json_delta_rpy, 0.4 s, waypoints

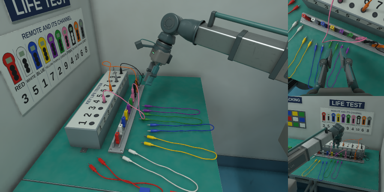R 302 676 178, -18 39 -90, 91 41 0, 20. Base. Camera -385 571 538, 83 15 -53, 16 -99 -4

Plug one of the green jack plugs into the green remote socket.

{"arm": {"position": {"x": -6.5, "y": -42.1, "z": -90.1}, "rotation": {"roll": 26.2, "pitch": 11.5, "yaw": -20.5}}, "base": {"forward": -0.2, "left": 0.0, "turn_left": 0.0}}
